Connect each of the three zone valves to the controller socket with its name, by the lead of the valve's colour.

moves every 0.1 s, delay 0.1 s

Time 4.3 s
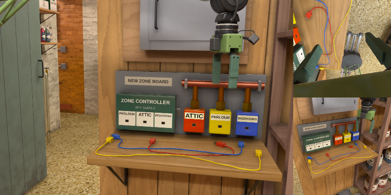C510 R559529474500600500520500402104e452425459

Re496511500
R500500500e497509500
Re498508500
R500501500
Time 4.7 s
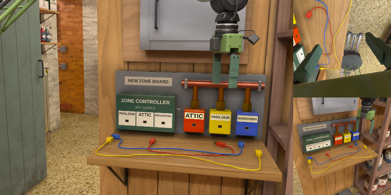C510 R559529474500600500520500402104e450430459

Re499505500
R500501500
hold
hold
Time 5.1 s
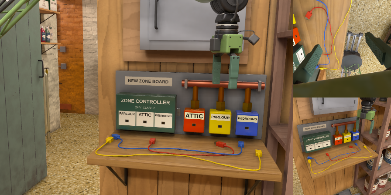C510 R559529474500600500520500402104e450432459

hold
R496504503500499500460
R491508507501496499460
R484514513502492498460
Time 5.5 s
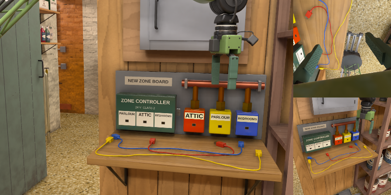C510 R558530475500600500522500402100e449432459

R478518517503489498460
R475520519504486497460
R476519519505484496465
R478519518504483496500
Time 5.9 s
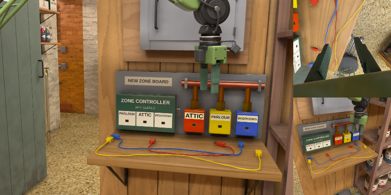C510 R548538483504600506539504408045e444427461

R479518517504484497500
R480516516505484497500
R481516515505484497500
R481515515504484497500
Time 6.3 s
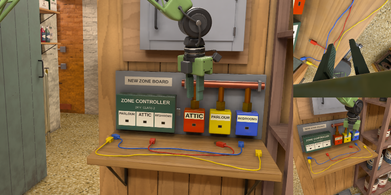C510 R539546490507599514561507421032e439423463

R481515515504483497500
R481515515505483496500
R482515515505484496500
R481515515504484497500
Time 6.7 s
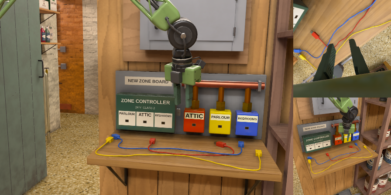C510 R531553496508597522579508440032e436421464

R481516515504484497500
R481516515505484497500
R481515515505483497500
R480516516505483497500
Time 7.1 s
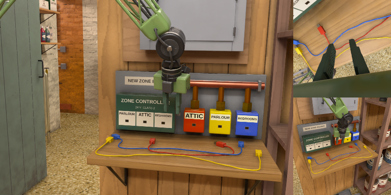C510 R522559503506595530592507461032e436421465

R479518517504484497500
R477519518504484496500
R477521520505484496500
R479523519504485497500
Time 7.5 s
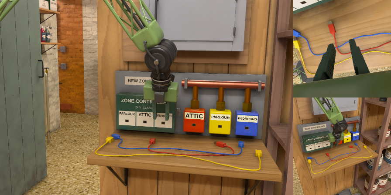C510 R513567511503593538599503486032e437422468

R483525518503487498500
R489521514503491499500
R496515509502495499500
R499507504
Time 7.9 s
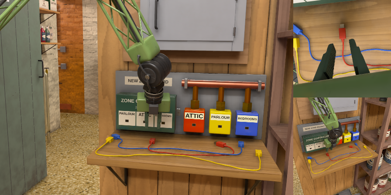C510 R506577517499591542600500503032e441426472

hold
hold
hold
R500503501500501500500
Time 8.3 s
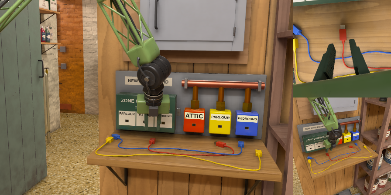C510 R506578518499591542600500504032e442427473

R500508503500503500500
R501516507500507500500
R501522509500511500500
R501525510500511500500
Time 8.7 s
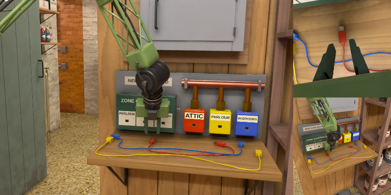C510 R506583520502591542600500496032e443429475

R501523510500509500500
R501518508500505500500
R501510505
R501504501
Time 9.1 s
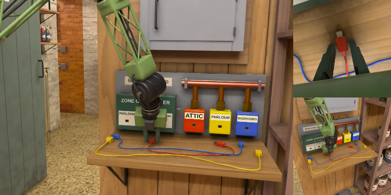C510 R507592524506591542599500485032e447434480

R500502500
hold
R500500500500500500468
hold
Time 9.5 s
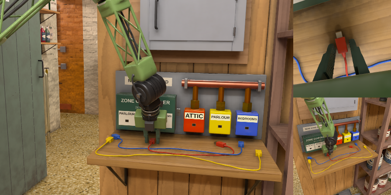C510 R507593524506591542599500485032e448435480

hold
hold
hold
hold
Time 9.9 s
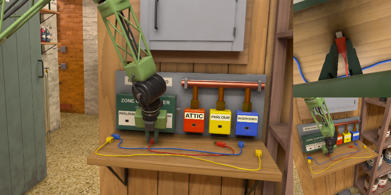C510 R507593524506591542599500485019e448435480

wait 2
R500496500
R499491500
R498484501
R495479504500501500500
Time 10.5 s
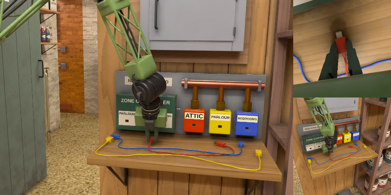C510 R507591524506591542599500485019e447434480

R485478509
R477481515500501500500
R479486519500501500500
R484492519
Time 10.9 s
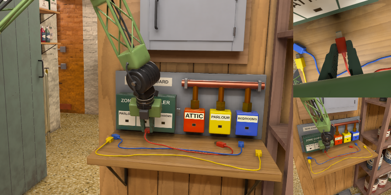C510 R501582528507590542599500484020e439427481

R492497516
R499499511
hold
hold
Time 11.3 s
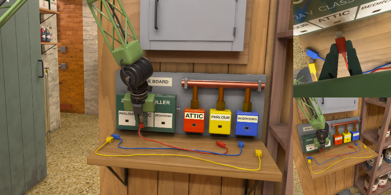C510 R497580535507591542599500483019e435425485

hold
hold
R501500505
R502500510
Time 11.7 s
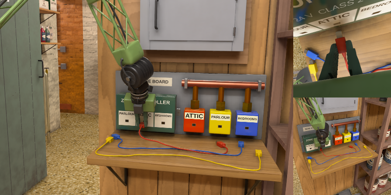C510 R497580535507591542599500483019e435425485

R502500511
R502500509
R502500509
R502500511
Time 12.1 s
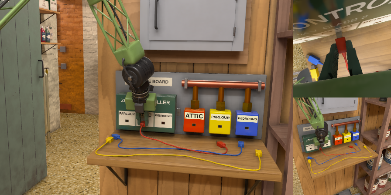C510 R498580539507591542599500483019e435426488

R502500513
R503500514
R503500514
R503500512
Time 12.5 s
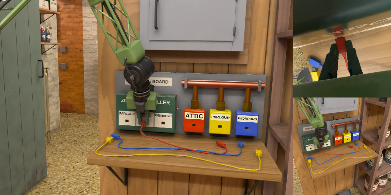C510 R498580542507591540599500483019e435426490

hold
hold
R501500505
R500500500
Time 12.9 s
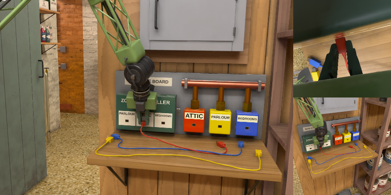C510 R498580542507592539599500483019e435426490

R499500500
hold
R499500501
hold
R499500501501500500513
hold
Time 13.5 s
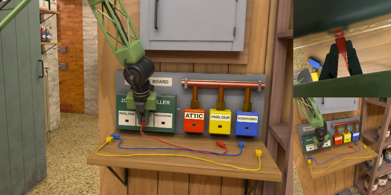C510 R498580542507591541599500483019e435426490

R499500500
hold
hold
hold
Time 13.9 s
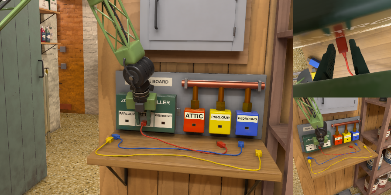C510 R498580542507591541599500483032e435426489

R499496497
R498491493
R492484487500496500500
R486482483500492500500
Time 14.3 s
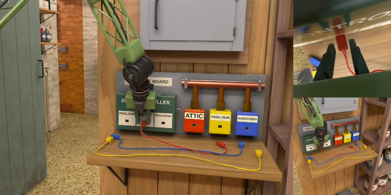C510 R497578540507591541599500483032e434425488

R480486484500488500500
R476493488500485500500
R476498491500484500500
R477500493500483501500
